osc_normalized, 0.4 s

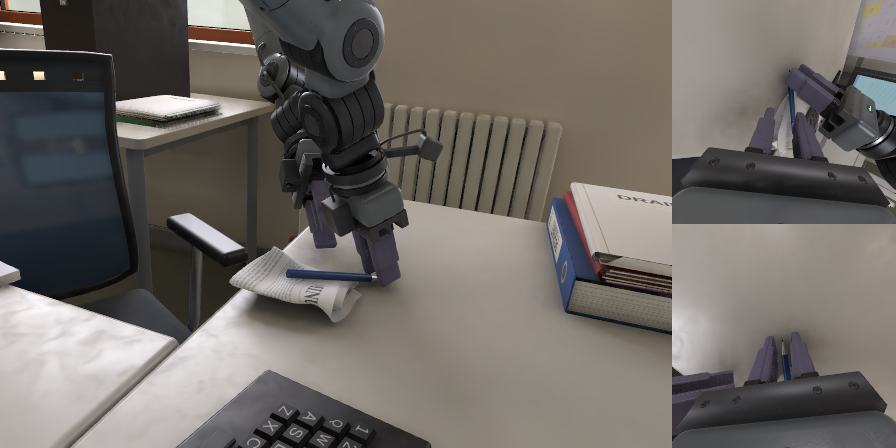R 573 9 20, 27 25 -93, 63 -78 -3, 22. L 497 47 43, 40 -75 -53, 25 -47 85, 28. Base. Camera 599 -557 291, -14 92 -36, 98 18 7

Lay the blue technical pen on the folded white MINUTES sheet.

[0.002, 0.010, -0.003, 0.000, 0.000, 0.000, 0.62, 0.000, 0.000, 0.000, 0.000, 0.000, 0.000, 0.40, 0.000, 0.000, 0.000]
